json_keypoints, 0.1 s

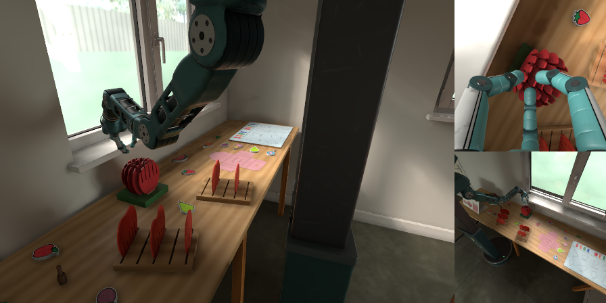R 598 -330 977, -4 -37 -93, -99 11 0, 20, tips 0 -19 152, 15 9 152, -16 9 153. Base. Camera -66 463 1353, 27 -88 -38, -95 -30 1
{"arm": {"points": [602.8, -284.9, 1087.8, 617.9, -331.8, 976.6, 578.0, -327.3, 976.5], "thumb": [0.0, -18.8, 152.3], "index": [15.3, 8.8, 152.3], "middle": [-16.2, 9.4, 152.5]}, "base": [0.0, 0.0, 0.000]}

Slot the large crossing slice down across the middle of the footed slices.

{"arm": {"points": [602.7, -284.9, 1087.9, 617.5, -331.7, 976.6, 578.2, -327.3, 976.6], "thumb": [0.0, -18.9, 152.2], "index": [15.3, 9.2, 152.3], "middle": [-15.2, 9.3, 152.5]}, "base": [-7.1, 0.0, 0.013]}
